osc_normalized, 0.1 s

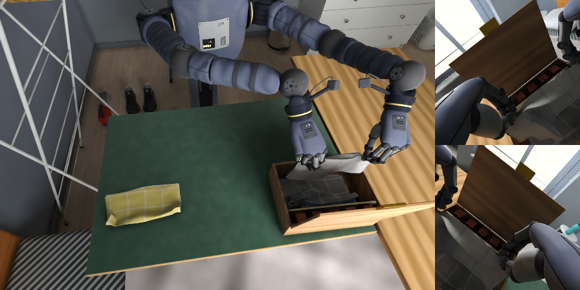R 734 81 216, 9 13 -99, 100 -3 9, 0, tips 16 44 122, 24 56 125, 7 55 124, -10 43 56, -22 42 51. L 768 244 216, 3 -16 -99, -92 37 -9, 0, tips 16 -44 121, 24 -56 125, 6 -54 123, -10 -43 56, -22 -42 51. Base. Camera 997 -274 799, -55 18 -82, 31 95 0

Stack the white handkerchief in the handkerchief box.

[0.011, -0.001, -0.041, 0.000, 0.000, 0.000, 1.00, 0.000, 0.000, 0.000, 0.000, 0.000, 0.000, 0.000, 0.000, 0.000, 0.000, 0.000, 0.000, 0.000, 0.000, 0.000, 0.010, 0.001, -0.038, 0.000, 0.000, 0.000, 1.00, 0.000, 0.000, 0.000, 0.000, 0.000, 0.000, 0.000, 0.000, 0.000, 0.000, 0.000, 0.000, 0.000, 0.000, 0.000, 0.000, 0.000, 0.000]
